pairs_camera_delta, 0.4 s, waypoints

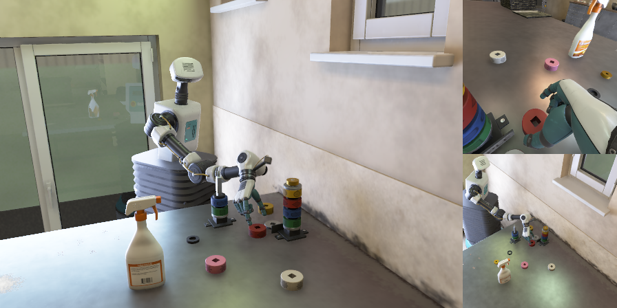R 90 225 1393, 40 91 -4, -59 23 -77, 53, tips 15 0 124, 15 93 126, 7 44 74, -10 40 66, -21 39 60. Base. Camera 665, -3 -96 -27

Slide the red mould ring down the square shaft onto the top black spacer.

position x=+0 y=+42 z=+13 rotation rx=+0.2 ry=-0.1 rz=+0.5 grip=-1 thumb thumb_x=+0 thumb_y=+0 thumb_z=+0 middle middle_x=+0 middle_y=+0 middle_z=+0 ring ring_x=+0 ring_y=+0 ring_z=+0 little little_x=+0 little_y=+0 little_z=+0 | base forward=+0 left=+0 turn_left=+0.0
